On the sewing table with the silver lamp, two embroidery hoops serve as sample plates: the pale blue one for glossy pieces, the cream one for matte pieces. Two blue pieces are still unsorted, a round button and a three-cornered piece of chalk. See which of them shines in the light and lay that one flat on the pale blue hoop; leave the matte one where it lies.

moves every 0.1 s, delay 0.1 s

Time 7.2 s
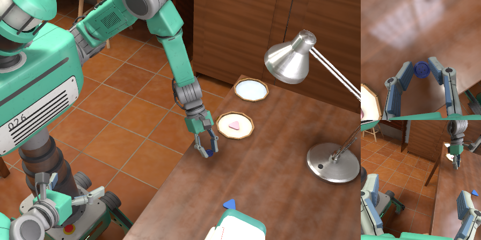C546 R434704397535537586593495464116e356623340 L526745459534583456421500439028e480620486

L529500551500481499500
L528500550500480499500
L527499550500480500500
L526498551501481500500
L526497551501482499500
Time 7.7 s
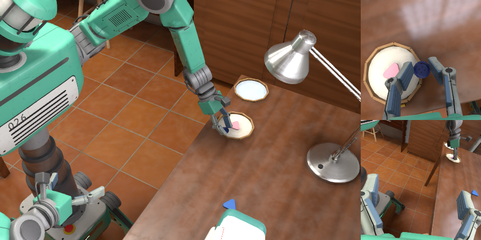C546 R434704397535537586593495464116e356623340 L541746485547583469446499416028e487621496

L526496551500482499500
L524496551500482500500
L524495551500483500500e510503528
L523495551501484499500e509504529
L523497552501485499500e510506530
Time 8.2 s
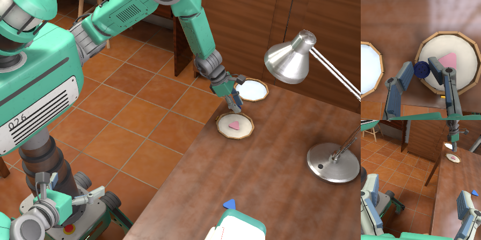C546 R434704397535537586593495464116e356623340 L555744511554583486475500403028e492622511

L523499552500487500500e511509531
L523501550500489500500e511512532
L520505544500492499500e510514531
L516507536500495499500
L511506525
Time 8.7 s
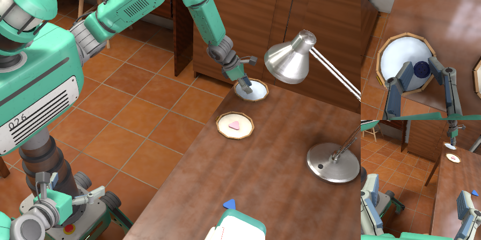C546 R434704397535537586593495464116e356623340 L568746536556583496494500400028e497628529

L507505516
L503502507
hold
hold
hold
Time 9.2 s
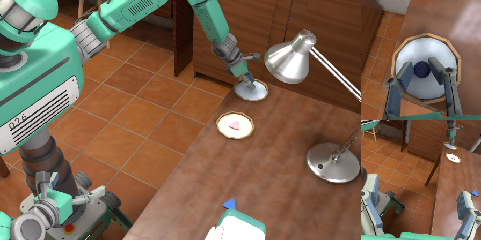C546 R434704397535537586593495464116e356623340 L571749542556582497495500400028e499630533

L499498500
hold
L499500500
L499504499
L499508499
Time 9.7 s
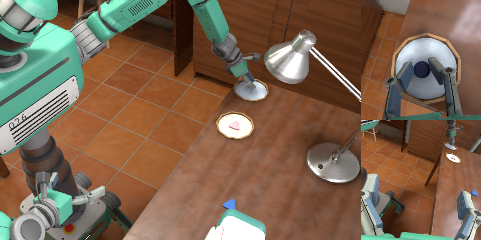C546 R434704397535537586593495464116e356623340 L571749542556582497495500400028e499631533

L499508500
L499506500
L498503500
hold
L498499500
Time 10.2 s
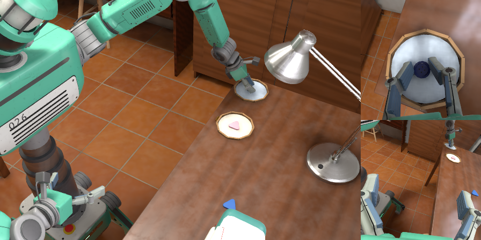C546 R434704397535537586593495464116e356623340 L571753542557582497495500400028e501634531

hold
L499498500
hold
L499498500500500500521
hold
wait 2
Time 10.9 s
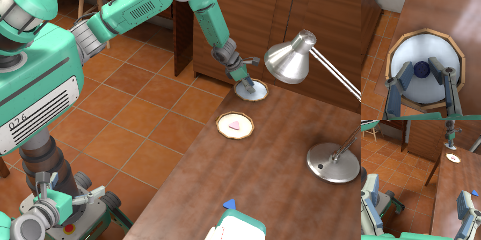C546 R434704397535537586593495464116e356623340 L571754542556583497495500400028e501634531

hold
hold
hold
hold
L497494500
L495486500
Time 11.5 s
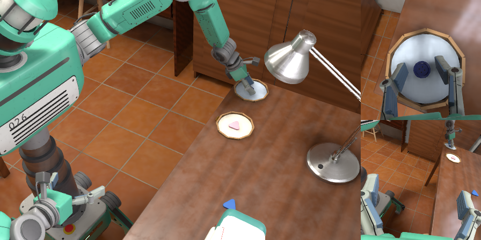C546 R434704397535537586593495464116e356623340 L571753542556583497495500400049e501633531

L490476500500500500513
L484468500
L478465500500500500538
L473465500
L474470500500500500533
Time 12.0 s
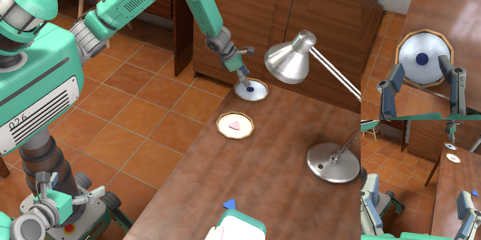C546 R434704397535537586593495464116e356623340 L562738543556583497495500400084e491620533

L478477500
L485485501
hold
hold
hold
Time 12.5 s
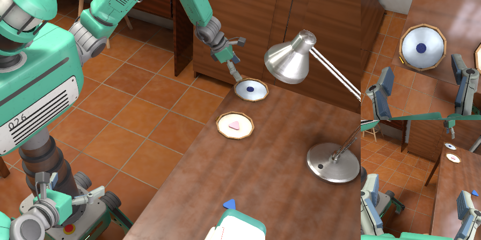C546 R434704397535537586593495464116e356623340 L556732543556583497495500400093e484613533

hold
L498498499
L498497498
L498497498
hold
hold
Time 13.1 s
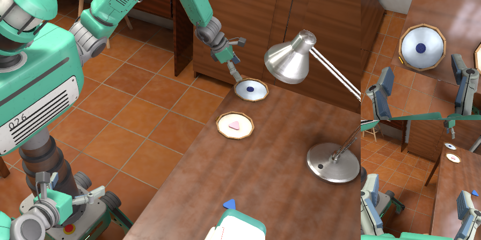C546 R434704397535537586593495464116e356623340 L556732543556583497495500400093e484613533

hold
hold
hold
hold
hold
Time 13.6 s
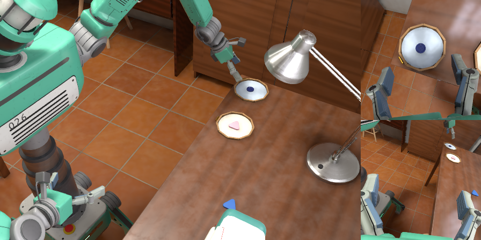C546 R434704397535537586593495464116e356623340 L556732543556583497495500400093e484613533

hold
hold
hold
hold
hold
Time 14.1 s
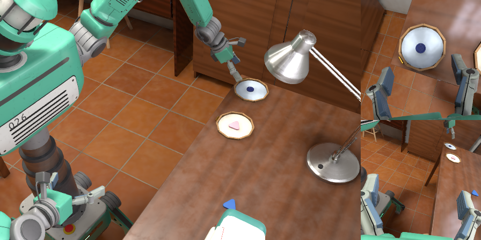C546 R434704397535537586593495464116e356623340 L556732543556583497495500400093e484613533

done
